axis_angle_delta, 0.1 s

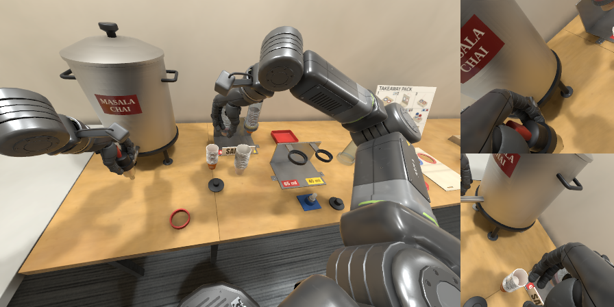R 456 -237 245, 0 1 -100, 99 16 0, 24, tips 15 27 124, 24 66 126, 6 66 125, -10 40 67, -21 39 59. L 534 31 161, 0 0 -100, -90 44 1, 36, tips 14 -21 124, 24 -72 125, 6 -72 125, -10 -41 57, -21 -40 52. Head -32 36. Camera 156 -47 499, 58 -42 -70, -51 -85 9

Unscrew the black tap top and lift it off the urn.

right position: 0.0 0.0 0.0; gripper: 2.4; thumb: 0.0 0.0 0.0; index: 0.0 0.0 -0.1; middle: 0.0 0.0 0.0; ring: 0.0 0.0 -0.1; little: 0.0 0.0 0.0
left position: 0.1 -0.1 0.1; rotation: 0.00 0.00 1.00 26.0; gripper: 2.1; thumb: 0.2 -1.6 -0.4; index: -0.1 0.9 -0.2; middle: 0.1 0.8 -0.3; ring: -0.1 -0.1 -0.1; little: 0.0 -0.1 -0.1
